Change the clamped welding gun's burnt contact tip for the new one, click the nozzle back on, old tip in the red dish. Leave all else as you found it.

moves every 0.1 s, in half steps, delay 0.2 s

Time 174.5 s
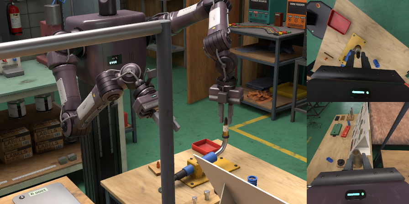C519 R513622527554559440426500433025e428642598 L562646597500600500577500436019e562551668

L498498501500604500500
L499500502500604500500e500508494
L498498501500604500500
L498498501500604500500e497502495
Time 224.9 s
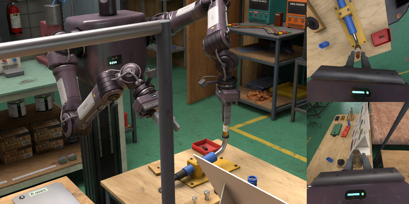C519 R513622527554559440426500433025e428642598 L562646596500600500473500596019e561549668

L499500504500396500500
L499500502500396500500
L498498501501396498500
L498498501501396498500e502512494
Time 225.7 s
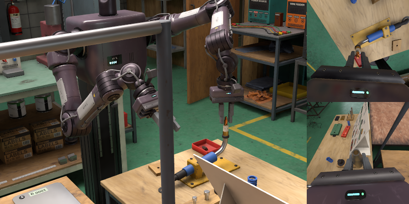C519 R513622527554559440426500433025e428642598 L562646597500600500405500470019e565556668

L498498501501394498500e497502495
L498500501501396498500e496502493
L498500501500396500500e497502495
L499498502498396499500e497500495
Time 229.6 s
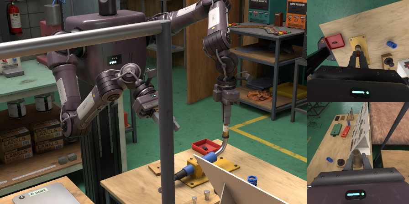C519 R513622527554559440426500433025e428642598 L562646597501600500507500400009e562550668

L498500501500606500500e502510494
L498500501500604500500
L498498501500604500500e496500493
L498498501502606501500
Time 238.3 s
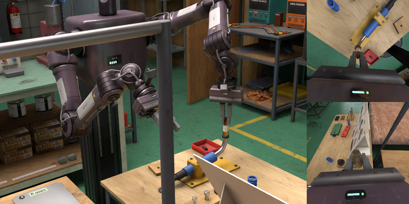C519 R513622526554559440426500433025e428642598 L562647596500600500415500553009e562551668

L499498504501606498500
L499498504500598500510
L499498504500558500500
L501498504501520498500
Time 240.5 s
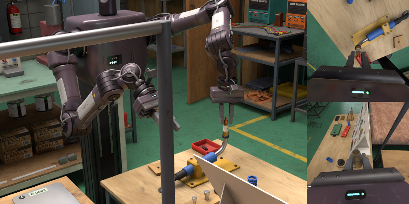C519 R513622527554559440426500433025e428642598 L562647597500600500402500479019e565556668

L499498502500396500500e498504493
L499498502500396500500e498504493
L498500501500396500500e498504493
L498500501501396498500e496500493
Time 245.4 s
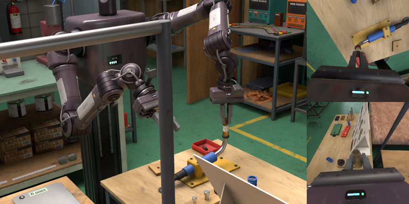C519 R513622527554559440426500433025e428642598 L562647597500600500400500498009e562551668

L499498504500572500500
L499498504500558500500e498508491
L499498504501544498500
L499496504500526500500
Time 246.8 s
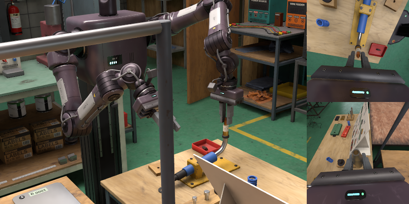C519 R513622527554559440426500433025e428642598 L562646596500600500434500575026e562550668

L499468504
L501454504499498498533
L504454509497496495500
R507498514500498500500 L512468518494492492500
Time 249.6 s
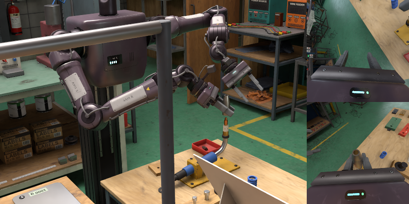C519 R568637595578559479474500403025e443637600 L595633629558567453423564497059e571573734

L495496497
hold
L496498499
hold
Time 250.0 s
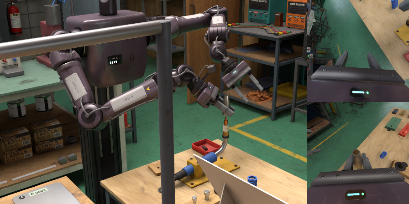C519 R568637595578559479474500403025e443637600 L594633628558567453423564497059e572573733

hold
R498508501
R498520501
R496524499
R496524499
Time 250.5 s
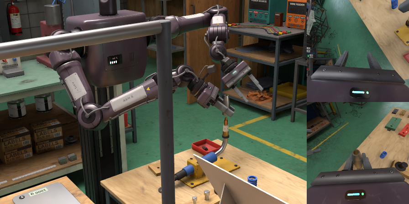C519 R568638596578559479474500403025e442637599 L594633628558567453423564497059e572573733

R498522501
R498520501
R496514501
R496510501
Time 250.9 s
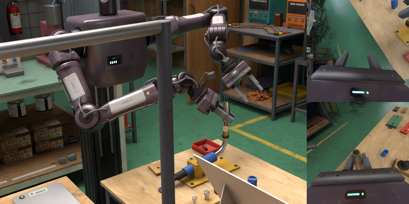C519 R568644595578559479474500403025e440637598 L594633628558567453423564497059e572573733

R496508501
R498508499
R498510499
R498508501
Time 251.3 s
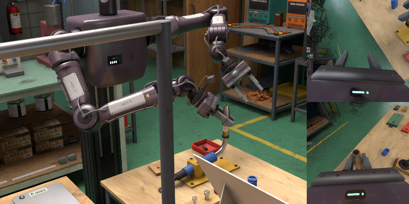C519 R568647595578559479474500403025e439638597 L594633628558567453423564497059e572573733

R496504501
hold
hold
hold
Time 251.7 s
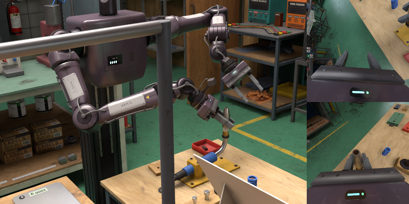C519 R568649595578559479474500403025e438638597 L594633628558567453423564497059e572573733

R498506501
R498516501
R498520501
R498518501e497504503
R496516499
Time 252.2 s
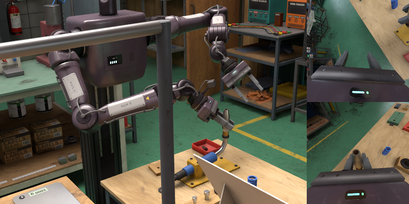C519 R568651595578559479474500403025e438638596 L594633628558567453423564497059e572573733

R496516501
R498514499
R500516500
R502516501
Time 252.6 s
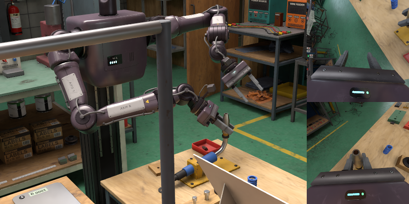C519 R568654595578558479474500404025e437638597 L594633628558567453423564497059e572573733

R502520501
R504522501
R504526499
R504526499
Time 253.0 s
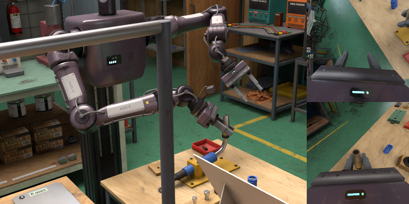C519 R568655595579558479474500404025e437638596 L594633628558567453424564497059e572573733

R504522499
hold
hold
R502514501
R500506500
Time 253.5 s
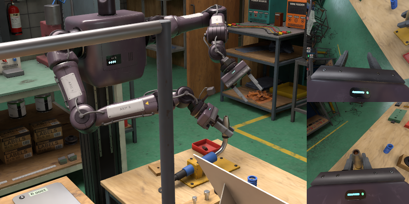C519 R568656595578558479474500403025e437638596 L594633628558567453424564497059e572573733

R498500501
R497494503
hold
hold
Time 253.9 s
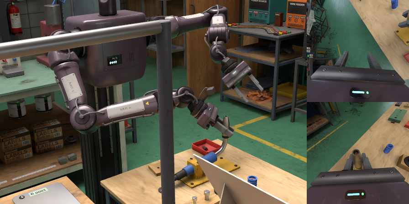C519 R568656595578559479474500403025e436638596 L595634628558567453423564497059e572573733

R497494503500500500535
hold
hold
hold
hold
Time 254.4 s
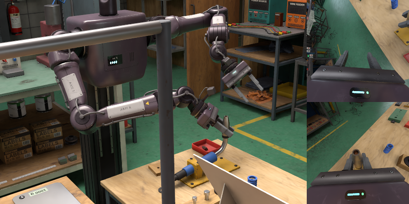C519 R568656595578559479474500403026e436638596 L594633628558567453423564497059e572573733

R496500499
hold
hold
R487492501
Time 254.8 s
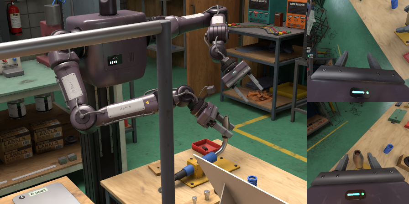C519 R568656596578559479474500403060e436638596 L594633628558567453423564497059e572573733

R471480507
R455466513e476514506
R442454516e470518511
R438448517e471518515
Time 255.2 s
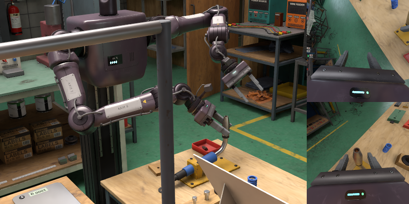C519 R562652597578559479474500403060e433640597 L594633628558567453423564497059e572573733

R440444515e482518522
R449448513e492520529
R462458511
R478474506
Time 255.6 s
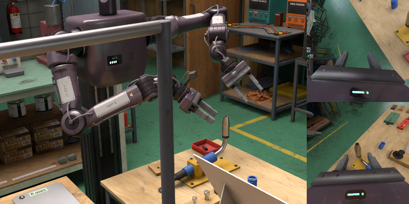C519 R550640600578558479474500403060e427644601 L594633628558567453423564497059e572573733

R489488503
hold
hold
hold
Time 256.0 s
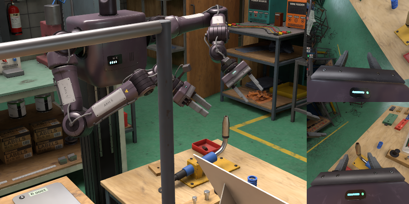C519 R547637601578559479474500404060e428646604 L594633628558567453423564497059e572573733

hold
hold
hold
hold
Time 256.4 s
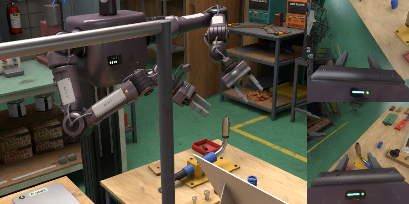C519 R547637601578559479474500403060e428646604 L594633628558567453423564497059e572573733

hold
hold
hold
hold
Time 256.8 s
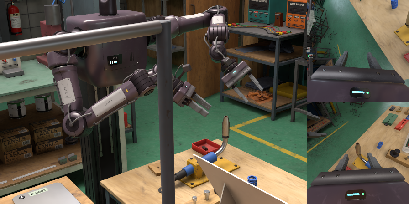C519 R547637601578559479474500403060e428646604 L594633628558567453423564497059e572573733

done
